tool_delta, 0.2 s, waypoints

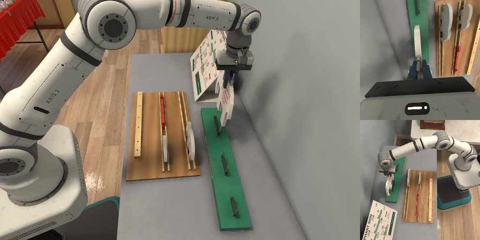R 187 455 601, 0 100 0, -100 0 -5, 12. Base. Camera 732, 2 73 68, 100 -3 0

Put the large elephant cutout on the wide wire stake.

R499500505500500500488 B499500500
